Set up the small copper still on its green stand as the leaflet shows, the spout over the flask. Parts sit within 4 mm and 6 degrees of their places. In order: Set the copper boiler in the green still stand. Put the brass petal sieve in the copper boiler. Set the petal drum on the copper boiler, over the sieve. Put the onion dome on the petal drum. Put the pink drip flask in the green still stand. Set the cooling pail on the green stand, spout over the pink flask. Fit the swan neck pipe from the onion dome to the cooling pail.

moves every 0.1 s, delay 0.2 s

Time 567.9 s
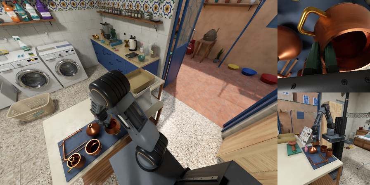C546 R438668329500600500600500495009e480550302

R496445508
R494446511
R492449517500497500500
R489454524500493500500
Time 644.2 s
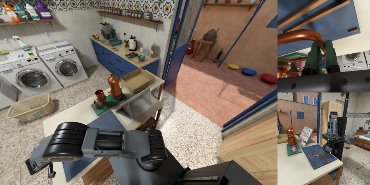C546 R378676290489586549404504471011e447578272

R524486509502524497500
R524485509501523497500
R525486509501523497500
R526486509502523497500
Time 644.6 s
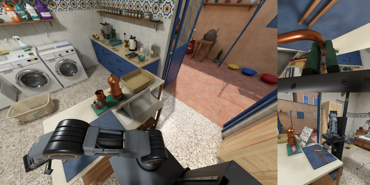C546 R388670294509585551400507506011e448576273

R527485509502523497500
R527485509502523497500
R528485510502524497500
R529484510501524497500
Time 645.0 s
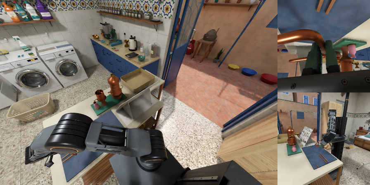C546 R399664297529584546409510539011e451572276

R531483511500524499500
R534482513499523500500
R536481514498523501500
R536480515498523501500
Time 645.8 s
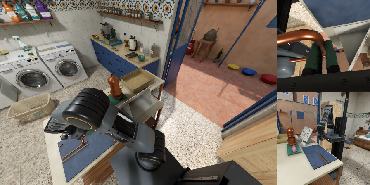C546 R427650308552584514456512589011e465557287

R539479517498523501500
R538480516498523501500
R535482515498521500500
R530484513499518500500
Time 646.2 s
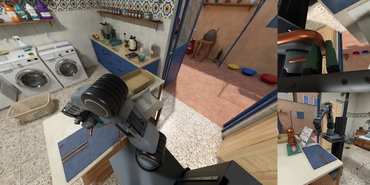C546 R444641315551586493488514598011e479548292

R521488510499513500500
R514492506499508500500
R507496503500504500500
hold
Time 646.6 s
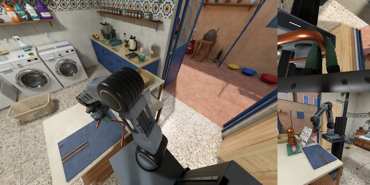C546 R455635320547586480512516598011e489543294

hold
hold
R500500501
R501499501
R505497502499503499500
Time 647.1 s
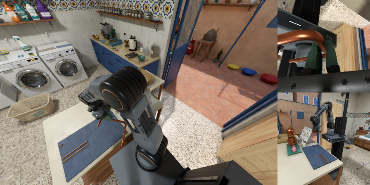C546 R456634320546586479514516598011e491543294

R510493504499507499500
R516488507500512499500
R522484509500515499500
R526482510499518498500
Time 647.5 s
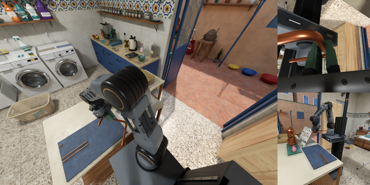C546 R459633321546586476519517597011e493542294

R527481511499519498500
R527481511499519498500
R527481511499519497500
R527482512500519497500
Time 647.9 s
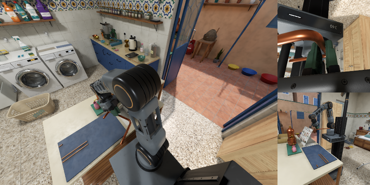C546 R469626326540585465543517589011e500540293

R527483512500519498500
R527485512499519498500
R527487512499519498500
R527491513499519498500
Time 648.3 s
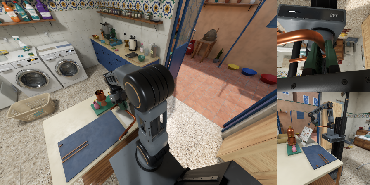C546 R480618331531583454567516573011e507539291

R527494512500519498500
R527497512500519497500
R528500513499519497500
R530505515499519498500
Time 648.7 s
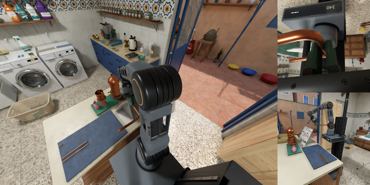C546 R492614336518582446585515550011e511538291

R533510516500519498500
R535516517500519497500
R537523518500519497500
R537532518500519497500
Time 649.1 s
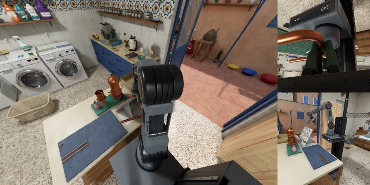C546 R505616342504581442596512524011e513539295

R536538518500518497500
R534541517500516497500
R533542517501516497500
R532543517501517497500
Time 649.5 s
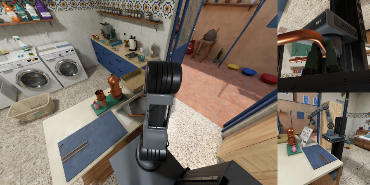C546 R520628350491581443600508495011e518543307

R530543516501518497500
R525541515500518497500
R520538513500518497500
R515535511501516497500
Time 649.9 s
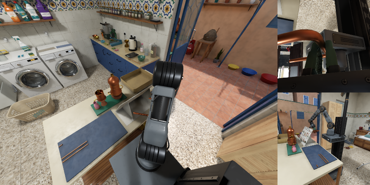C546 R534646357480582447595504470011e527551321

R512532510501514498500
R509532509500511499500
R508534509500509500500
R506536508501510500500
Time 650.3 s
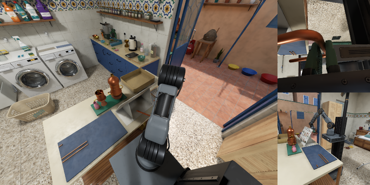C546 R541661362470583453586501448011e535560330

R503536507501511500500
R498535506500511501500
R495534506500511501500
R495528504500510500500
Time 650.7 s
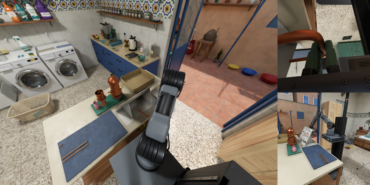C546 R544676365464583458577501436011e541570337

R495520502500507500500
R497510501
R499503501501501500500
hold
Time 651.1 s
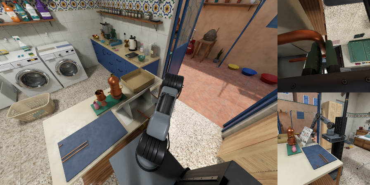C546 R542688367458583463567501426011e544578341

hold
hold
R499501500500500501500
R499504500
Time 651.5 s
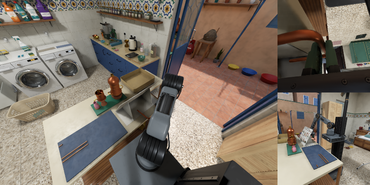C546 R542689367457583465566502425011e544578341

R499505500
R500505500500499501500
R499505500501499501500
R499506500
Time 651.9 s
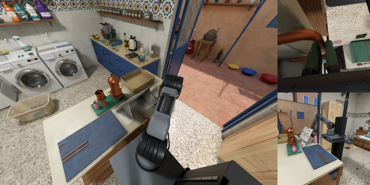C546 R541691367457583465566503425011e544580342

R499505500
R500504500
R500504500
R500504500
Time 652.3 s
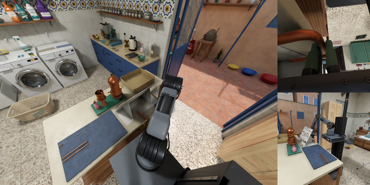C546 R541693367456583465567504426011e544581343

R500504500
R500505500
R500505500
R500499500
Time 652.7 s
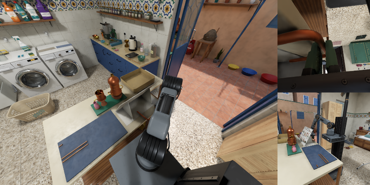C546 R541695367456583465567504426011e545583343

hold
hold
hold
hold
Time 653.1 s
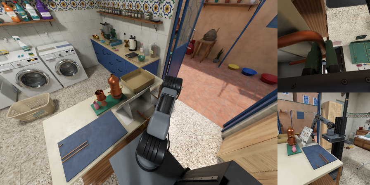C546 R541695367457583465567504426011e545583343

R500500500
R500500500500500500523
hold
hold
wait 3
